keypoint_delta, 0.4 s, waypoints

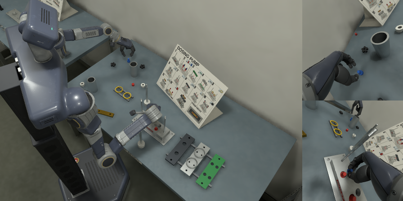R -12 1207 801, -3 100 1, 3 -1 100, 8, tips 15 35 125, 24 57 126, 7 59 126, -10 43 56, -22 42 51. L -166 1192 1308, 1 100 -1, -99 0 -14, 28, tips 15 -26 125, 23 -68 126, 6 -69 126, -10 -40 66, -21 -39 60. Base. Camera 2123, 0 79 61, 100 0 0

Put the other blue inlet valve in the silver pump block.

R499499500500501482502500518t500492500i499510500m500508500r500498506l500497505 L501500499502500502493500501t500500500i500500500m500500500l500500500 B501500500
